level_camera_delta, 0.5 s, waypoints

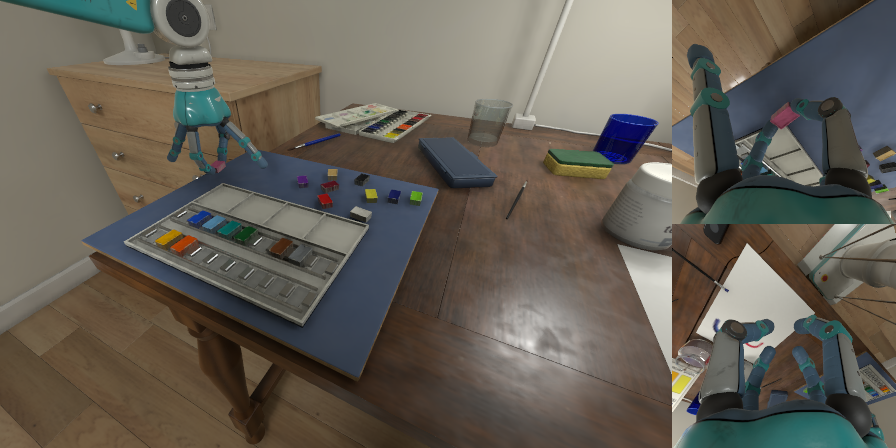R 362 58 9, 0 100 1, -87 -1 49, 34, tips 0 -24 123, 24 0 123, 0 24 123, -24 0 123. L -216 222 482, 0 100 0, 19 0 98, 24, tips 0 19 122, 86 0 117, 0 -18 122, -90 0 113. Base. Head 29 37. Camera 267, 0 60 80, 100 0 0

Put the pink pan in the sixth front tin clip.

R500500500t500500500i500500500m500500500r500500500 L547498384500515499486t500492497i499500501m500513494r511500507 B500500500 E501500
